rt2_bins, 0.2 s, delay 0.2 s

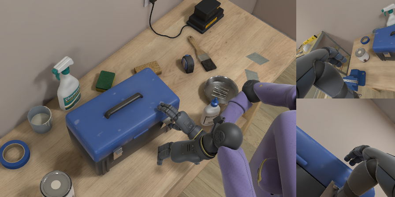R 504 -328 189, 72 -55 -43, 35 -24 90, 83, tips 17 -11 104, 26 91 107, 7 91 107. L 492 15 515, 0 0 -100, -100 0 0, 83, tips 17 11 104, 26 -92 107, 7 -92 107. Camera 614 512 1531, -2 -56 -82, -100 -5 6

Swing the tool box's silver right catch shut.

0 128 127 129 130 130 128 11 128 132 129 128 124 128 128 126 128 128 128 128 128 128 128 0 128 128 128 128 128 128 128 128 128
